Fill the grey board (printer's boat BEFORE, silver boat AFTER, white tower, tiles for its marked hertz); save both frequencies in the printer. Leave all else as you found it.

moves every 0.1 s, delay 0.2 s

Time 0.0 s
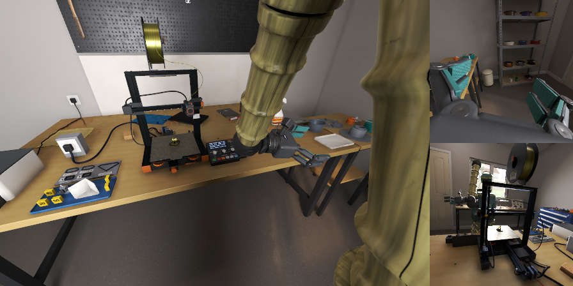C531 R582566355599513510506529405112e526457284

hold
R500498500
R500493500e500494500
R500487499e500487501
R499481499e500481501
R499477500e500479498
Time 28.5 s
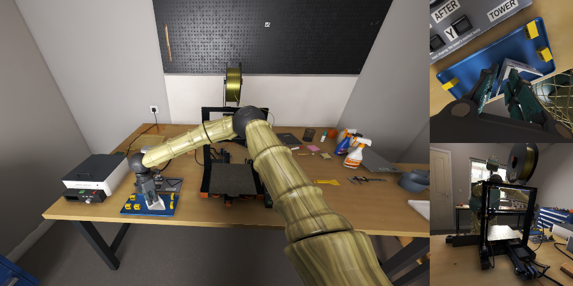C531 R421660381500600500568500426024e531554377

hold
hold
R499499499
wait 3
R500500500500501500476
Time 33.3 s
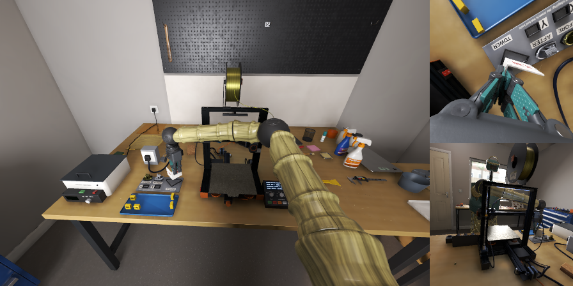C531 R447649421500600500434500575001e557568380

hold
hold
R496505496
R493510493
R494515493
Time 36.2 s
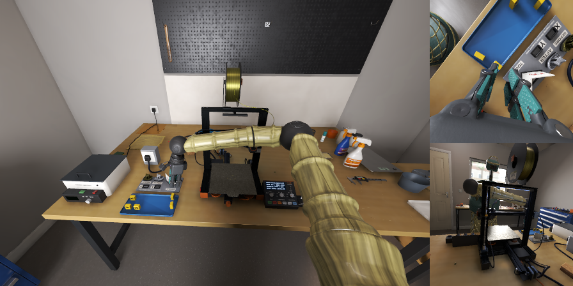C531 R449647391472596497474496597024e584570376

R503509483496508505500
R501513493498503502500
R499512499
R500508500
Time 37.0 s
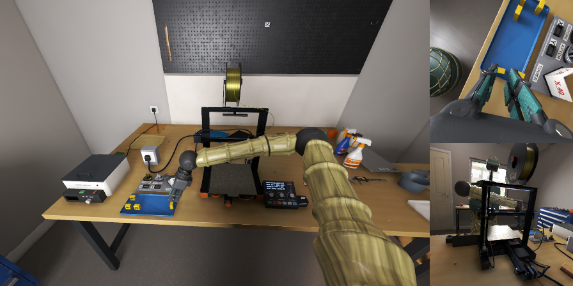C531 R451653379461592497492500600024e591574374

R488511497
R483516497500501500500
R482517497
R487517497e485512504
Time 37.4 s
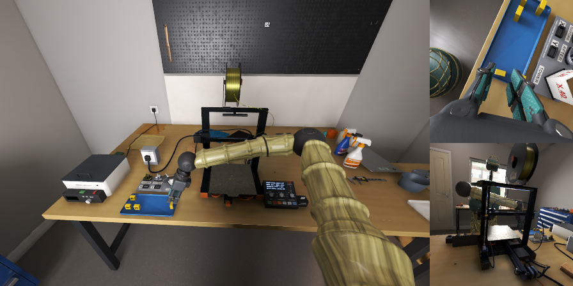C531 R448656379461592497492500600039e587576375

R493515498
R498511500
R499507500
R499504499
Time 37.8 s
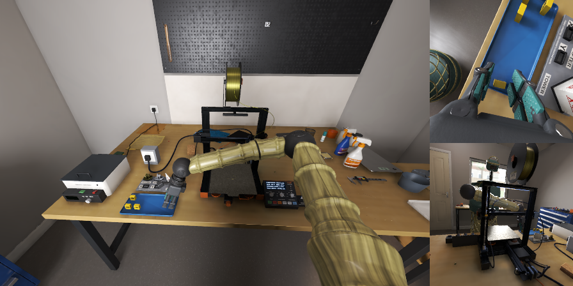C531 R444662378461592498493500600039e582579377

hold
hold
R500500500500500500480
hold
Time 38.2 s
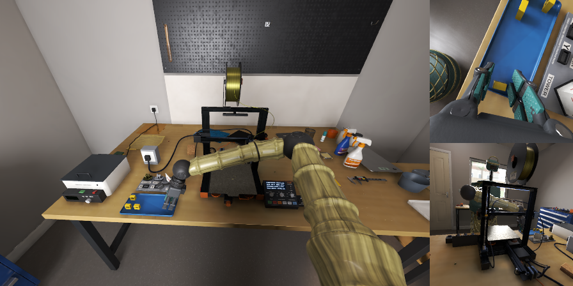C531 R443664378461592498493500600039e582580377

hold
hold
R500498500
R500490500500500500493
R499481500500501500500
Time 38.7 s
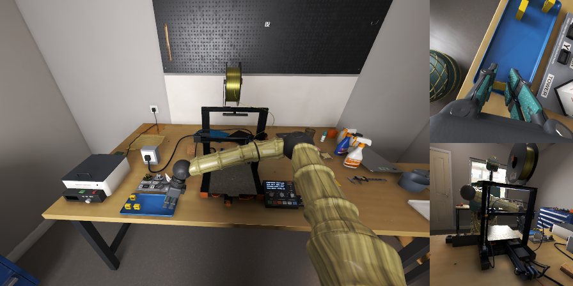C531 R443664378461592498493500600025e582580377

R497480502500505500500
R493484506500511500500
R489490511500519500500
R485495515500525500500e484495503
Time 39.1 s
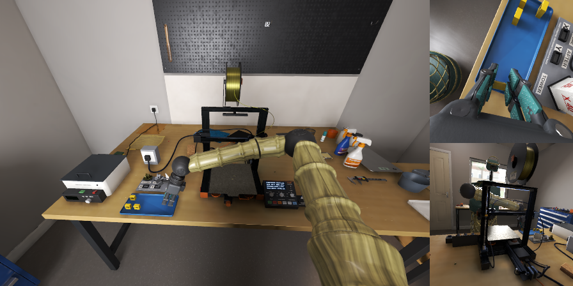C531 R443657379460592500499500600025e582575377

R483497517500529500500e478498505
R482497518501531500500e474497505
R481496518501532500500e471497505
R481499517501533500500
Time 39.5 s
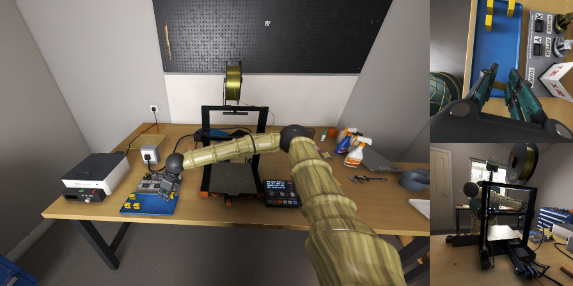C531 R436655386463592514536500593025e573573378

R482497518501533500500
R483497518501532500500
R482497518500532500500
R482497518500532500500
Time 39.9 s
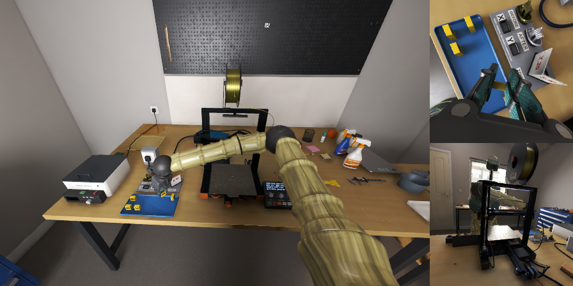C531 R429655394474592530575500566025e559574380

R482497517501532500500
R483497516501532500500
R485497514501528500500e464504497
R488499512500523500500
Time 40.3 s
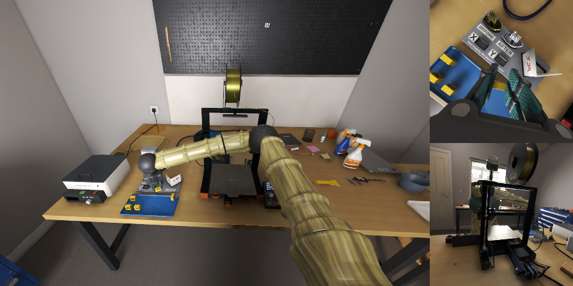C531 R421654402490592538597500525025e542574380

R492502508500515500500
R495503504501508500500
R499507501
R500506500
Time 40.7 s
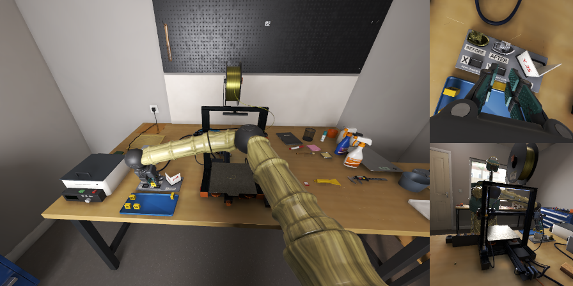C531 R417652406502592539600500495025e533573379

R500504500
hold
hold
hold
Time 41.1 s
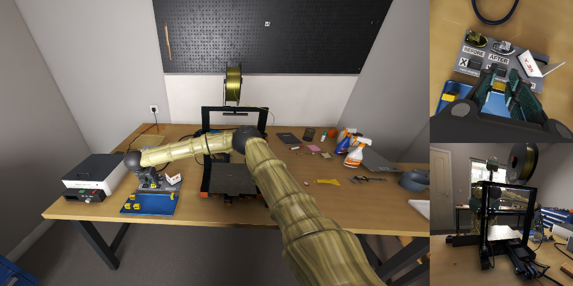C531 R417654407502592540600500494025e532574379

R500503509
R501506518
R501511518
R500513513
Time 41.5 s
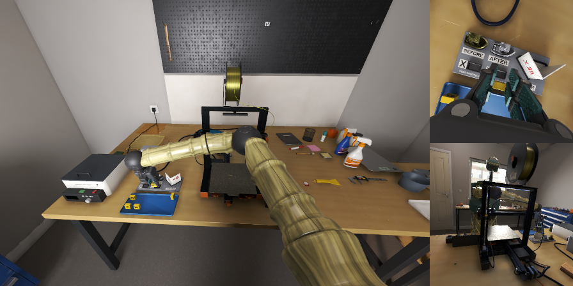C531 R417655410503592540600500494025e532575380

R500512507
R500509503
R500508500
R500506499
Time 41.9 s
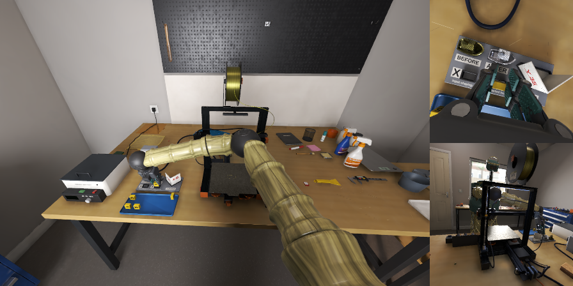C531 R417660414503592540600500494025e532578380

R500505500
hold
hold
R500499500500500500514
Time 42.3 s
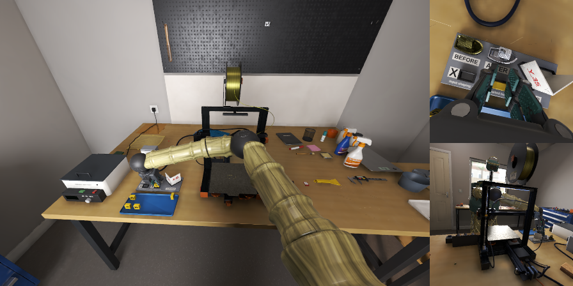C531 R417662414503592540600500494025e531579379

hold
hold
R500500499
R500499499
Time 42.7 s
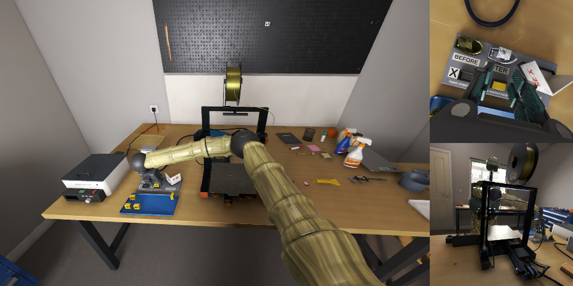C531 R417662414503592540600500494039e531579379

R500491499
R501483499
R507482493
R515486486
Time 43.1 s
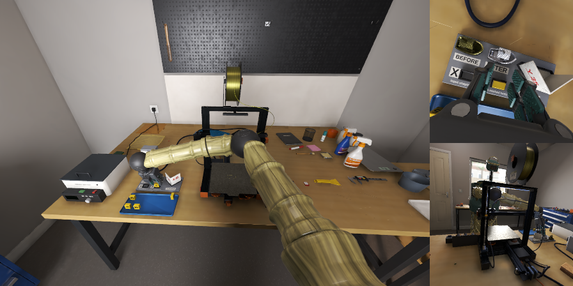C531 R417660414503592540600500494039e532578379

R525489476500499500500e528492503
R533490468e535492503
R538490462e537492502
R539490461500500500500
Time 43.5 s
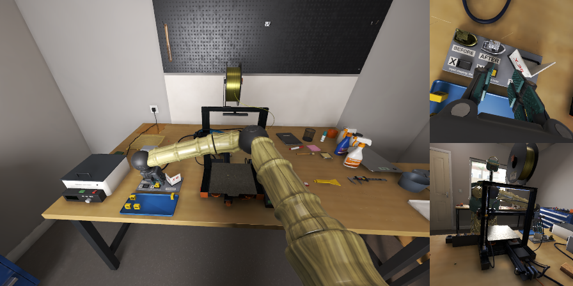C531 R427654404502591540600500495039e543574380

R535491466
R528494473500500499500
R518500482
R508505491
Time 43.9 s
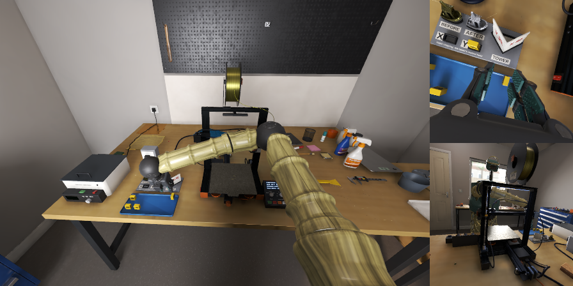C531 R441650390501591541600501496039e556570380

R502506497
R500506499
hold
R500501500
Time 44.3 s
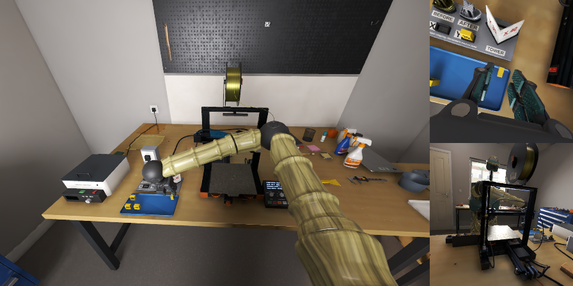C531 R444652387502591541600500496039e558570380

hold
hold
R500505505500500500488
R500510511
R501515515500501500500
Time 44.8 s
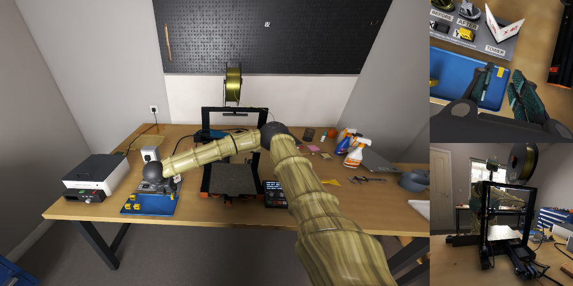C531 R444653387502591541600500496039e558571380

R501517516
R501517512
R500515506e499512502
R500511502
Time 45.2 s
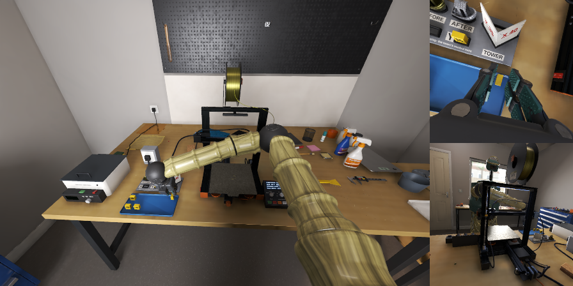C531 R444659394502591541600500495027e558574380

R500508500
R500505500
hold
hold
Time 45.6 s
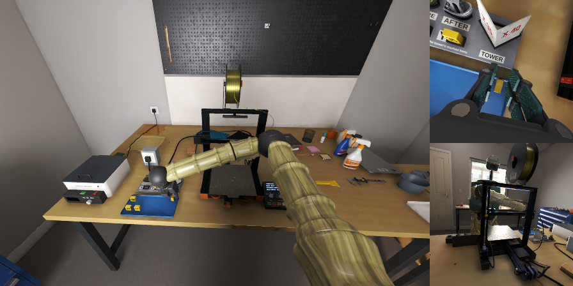C531 R444666395502591541600500495027e558580381

hold
R500500499500500500482
hold
hold
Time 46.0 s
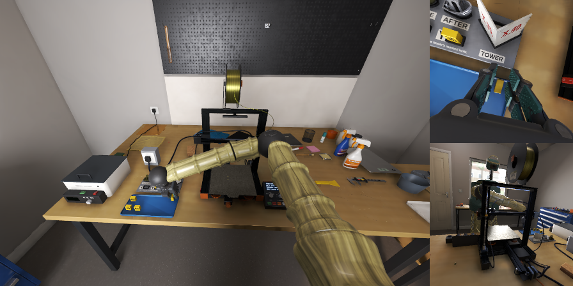C531 R444666395502591541600500495027e558580381

hold
hold
R500500500500500500495
R500495500
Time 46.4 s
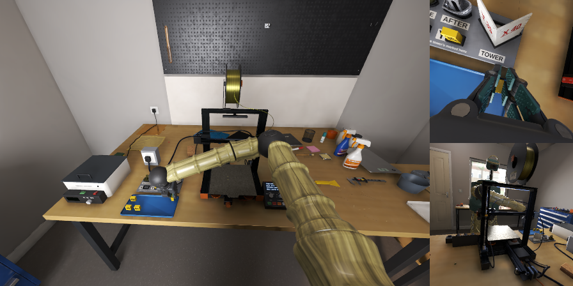C531 R444666395502591541600500495013e558580381

R500486500
R497480501500498500500
R493480502500494500500
R486486505500487500500
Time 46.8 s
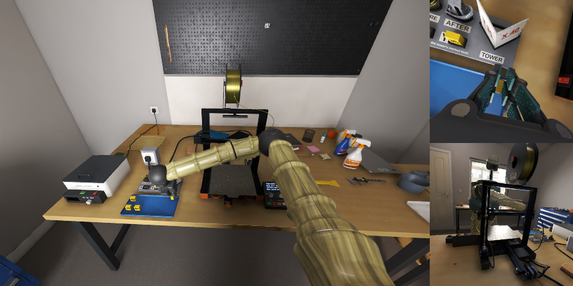C531 R444661395502591541600500496013e558577380

R480493508500480500500
R474497510500475500500
R471497511500472500500
R469496511500470500500e494501500
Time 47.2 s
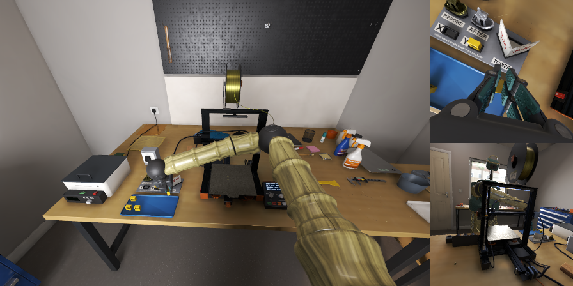C531 R436657398491591540597500522013e557574380

R469496512500469501500e496504500
R469497512500469501500e494505501
R469496511500469501500e491504500
R468497511500469501500e489505500
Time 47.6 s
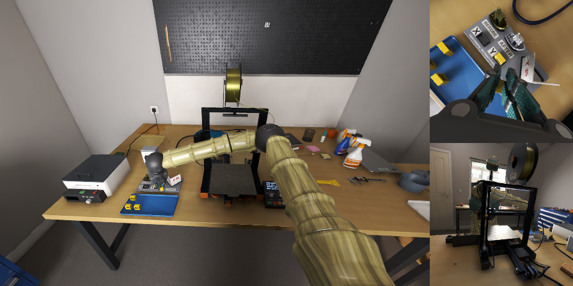C531 R423656403475592532578499562013e553574380

R469499510500469500500e486510500
R470495512500469500500e483511500
R470498510500469501500
R472498510500472501500
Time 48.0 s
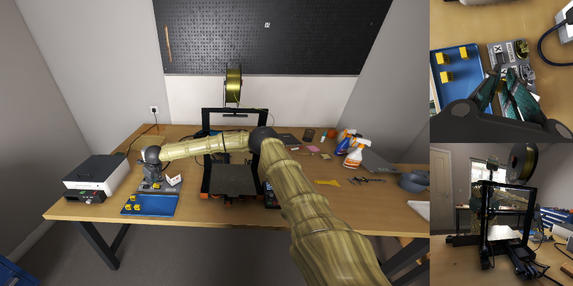C531 R410655408464592517542500591013e547578381

R477498508500477501500
R484500506501484500500
R491504502501491500500
R496506501501496500500
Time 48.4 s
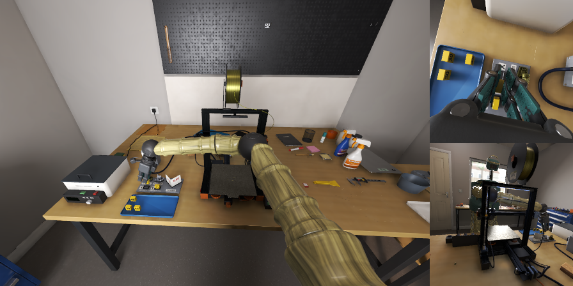C531 R400655412460592504509500600013e538583380

R499506500
R500504500
hold
hold
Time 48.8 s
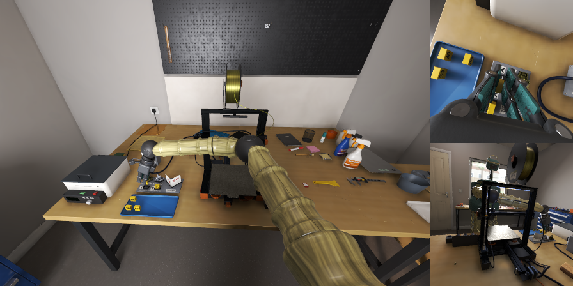C531 R399657412460591503506499600013e537585380

R497506499e497508500
R494511500e494511499
R494515500
R497511501
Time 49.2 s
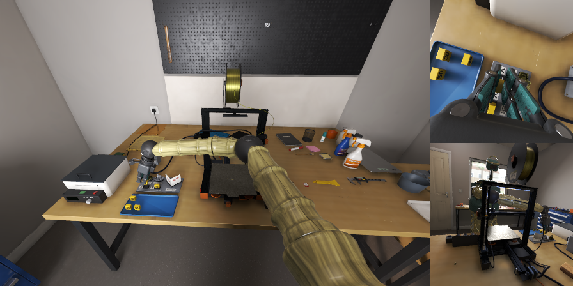C531 R398657412460592503506499600013e536584380

R500512499
R500507500
R500506500
R500505499
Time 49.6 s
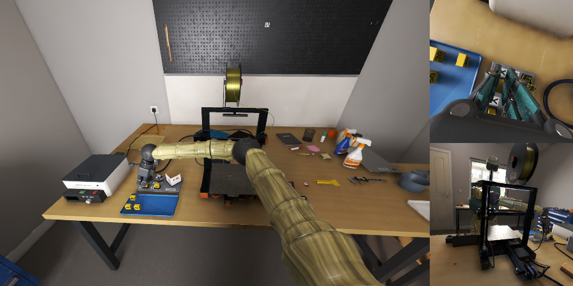C531 R397662412460591503506499600013e534588380

R499504499
hold
hold
R500500500499500500514
hold
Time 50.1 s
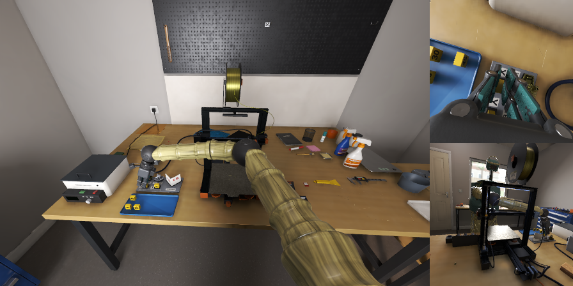C531 R397664412460592503506499600013e534589380

hold
R500500499
R500495499
R501486500
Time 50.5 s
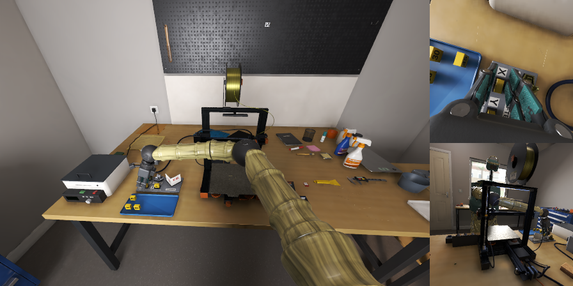C531 R397664412460592502506500600027e534589380

R506481499501501500500
R515482495501503500500
R528485492500507501500
R541486489500510501500
